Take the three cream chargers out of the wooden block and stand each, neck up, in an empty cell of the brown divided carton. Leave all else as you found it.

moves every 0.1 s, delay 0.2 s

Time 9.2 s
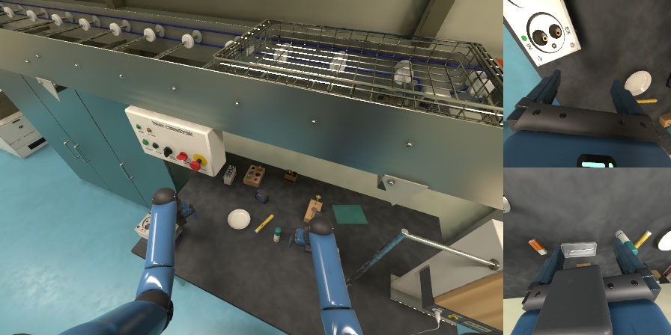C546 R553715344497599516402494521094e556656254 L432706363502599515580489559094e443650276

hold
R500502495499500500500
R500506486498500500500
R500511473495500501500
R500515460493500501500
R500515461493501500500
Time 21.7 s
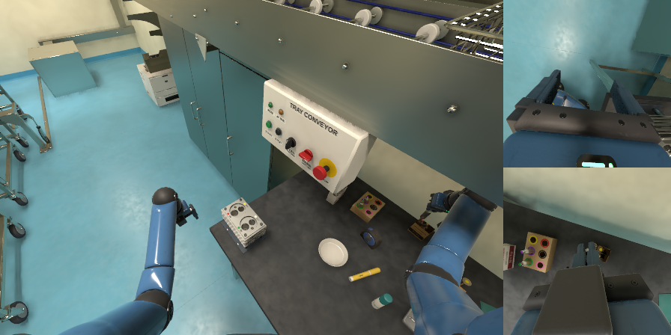C546 R675678363521587545591500458007e603632284 L432706363502599515580489559094e443650276

R506503494
R501501499
hold
hold
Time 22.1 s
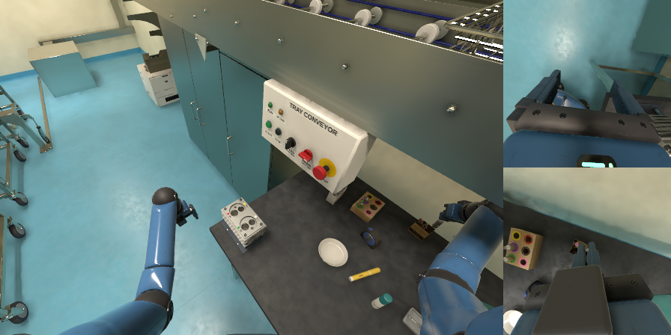C546 R680680358521587545591500459007e605632283 L432706363502599515580489559094e443650276

hold
R500504500
R499509500
R499511500
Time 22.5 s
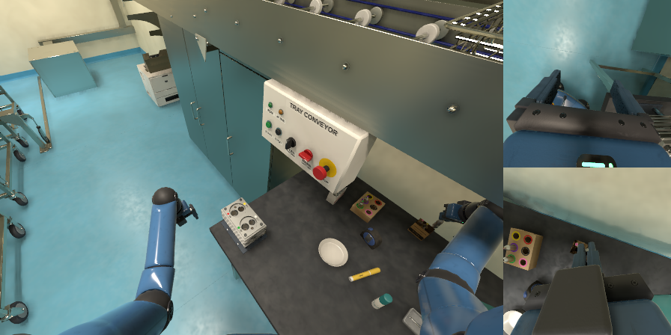C546 R680681358521587545591500459007e605631283 L432706363502599515580489559094e443650276

R500511500
R500513499
R500515499
R499519500
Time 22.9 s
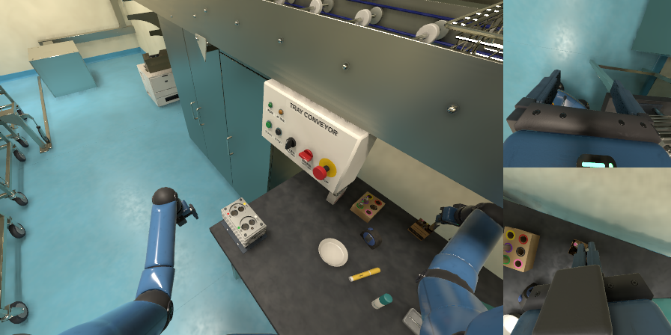C546 R680687358521587545591500459007e605631283 L432706363502599515580489559094e443650276

R500521500
R500518500
R500512499
R500506499
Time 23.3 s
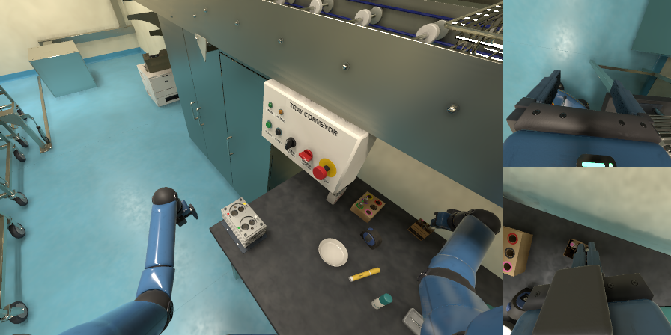C546 R680696358521587545591500459007e606630283 L432706363502599515580489559094e443650276

hold
R500499500
hold
hold
hold
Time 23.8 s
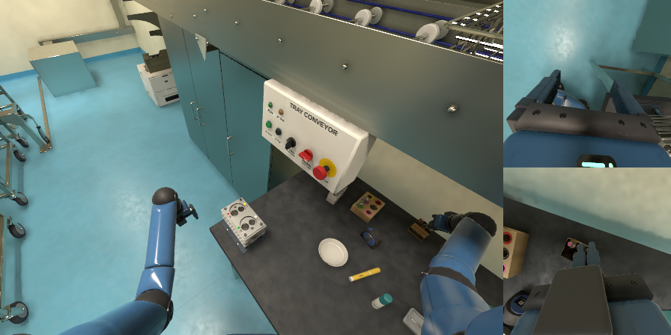C546 R680697358521587545591499459007e606630283 L432706363502599515580489559094e443650276

R499499500500499500510
R499499500500499500509
hold
hold
R500497500
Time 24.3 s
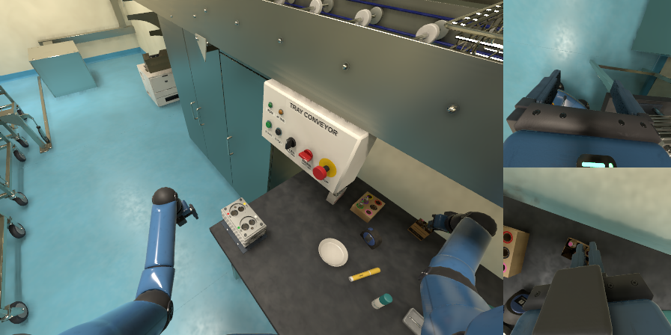C546 R680697358520587545592499460017e606630283 L432706363502599515580489559094e443650276

R500491500
R496486503500501500500
R488483508
R477484515500502500508
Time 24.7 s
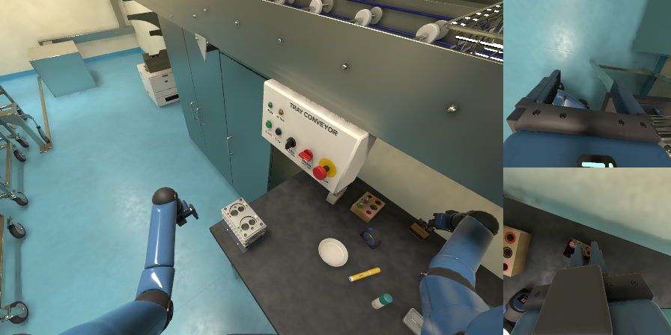C546 R679693359521587545591500459016e605631283 L432706363502599515580489559094e443650276

R468487523500503501500
R462492527500503501500
R460495528500503500500
R460498528500503500500
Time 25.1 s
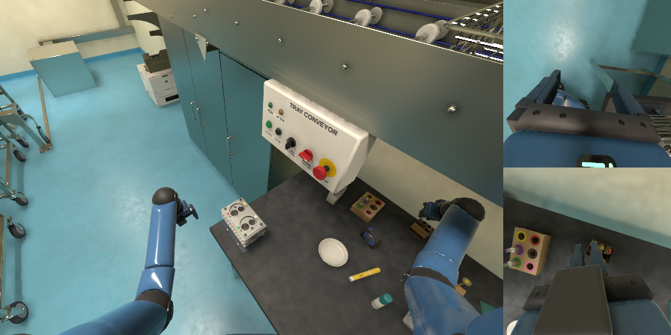C546 R666688368522587545590500456017e597635285 L432706363502599515580489559094e443650276

R461499529501503500500
R460501528501503500500
R459502528500503500500
R461504528500503500500
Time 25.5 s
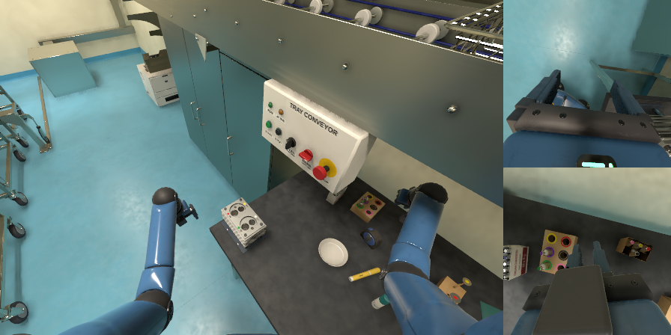C546 R648688380524587544587500451024e588637290 L432706363502599515580489559094e443650276

R462506527500503500500
R469506522
R479506514500501501500
R489505507
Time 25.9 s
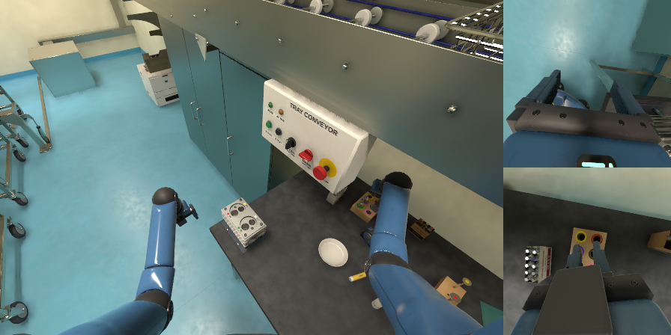C546 R632690392526587542585500448024e581636295 L432706363502599515580489559094e443650276

R496502502
hold
R500500500
hold
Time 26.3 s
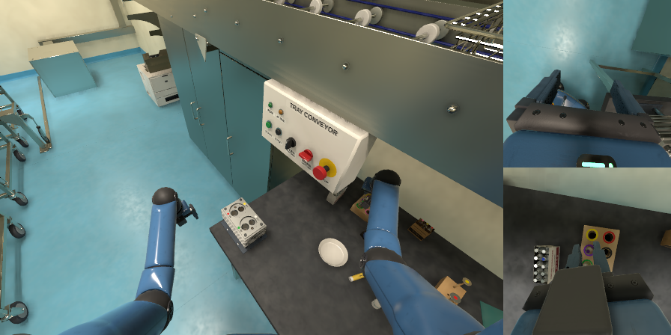C546 R629692394526587542585500447024e580636297 L432706363502599515580489559094e443650276

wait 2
R500504501
R500509501501500499500
R500511501
R499510500
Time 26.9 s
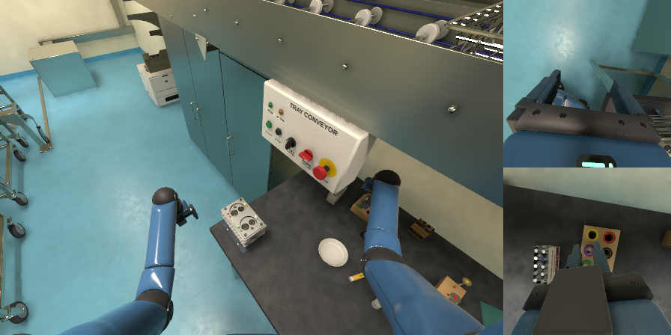C546 R629693394526587543585500447024e580635297 L432706363502599515580489559094e443650276

R500505500
hold
hold
R500500499500501500476
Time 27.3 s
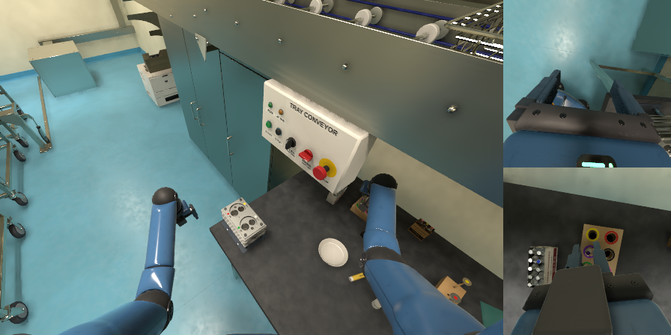C546 R629696394526586543585500447024e580635297 L432706363502599515580489559094e443650276

hold
hold
hold
hold
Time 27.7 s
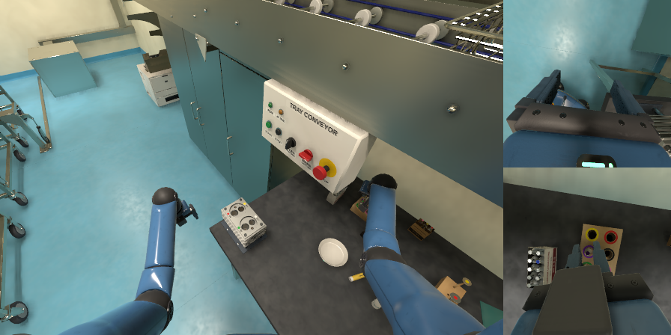C546 R629696394527586543585500447019e580635297 L432706363502599515580489559094e443650276

hold
R500498500
R500493500
R500487500
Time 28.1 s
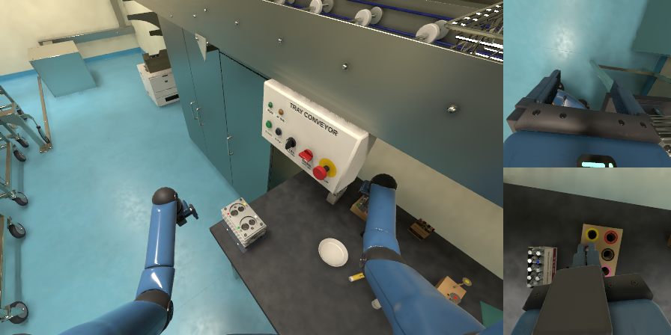C546 R629696394527586543585500447007e580635297 L432706363502599515580489559094e443650276

R500479500
R501473499
R508472493500499500500
R517474486500498500500
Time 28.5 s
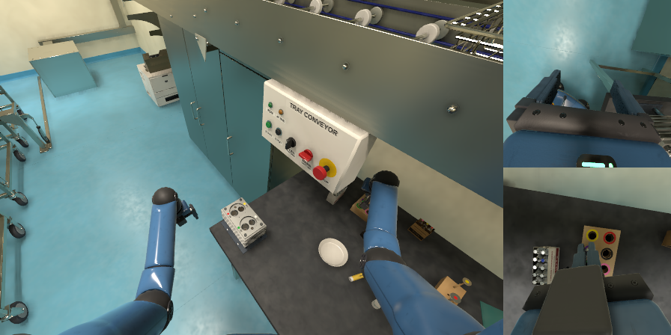C546 R629689394527586543585500447007e580636296 L432706363502599515580489559094e443650276

R526479478499497500500
R533485473499497500500
R536490471500497500500
R536494470500496500500
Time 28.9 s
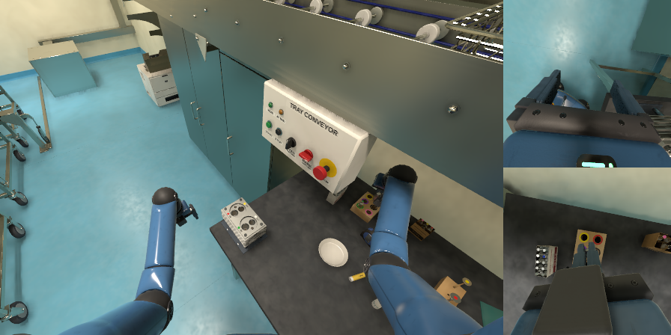C546 R638679387525586543586500450007e584637292 L432706363502599515580489559094e443650276

R537497469500496500500
R537498469500497500500
R536500469500497500500
R536502470500497500500
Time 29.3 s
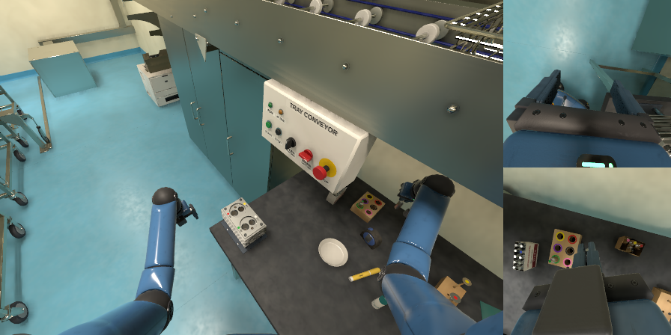C546 R654677373523586545589500455007e591638286 L432706363502599515580489559094e443650276

R536504471500497500500
R533506473500497500500
R524507480
R514506488
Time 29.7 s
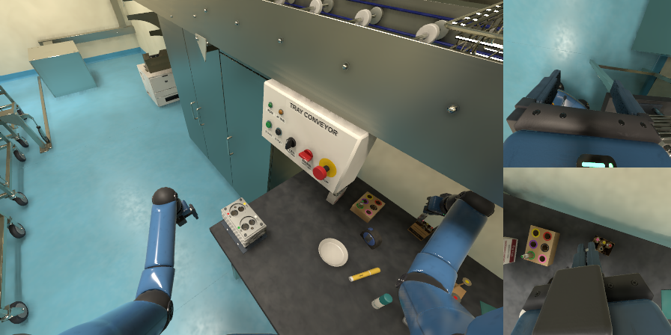C546 R670678360520586546591500459007e599636281 L432706363502599515580489559094e443650276

R506503494
hold
hold
hold
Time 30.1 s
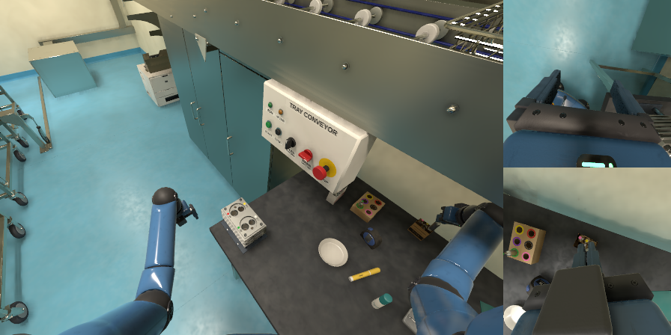C546 R676680356520586546592500460007e601636280 L432706363502599515580489559094e443650276

hold
R500504500
R500509500501500500500
R500511500
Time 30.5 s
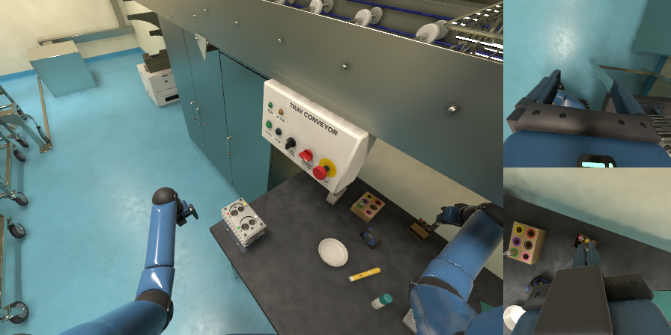C546 R676681356520587546592500460007e601636280 L432706363502599515580489559094e443650276

R500512500
R500514500
R500516500
R500519499
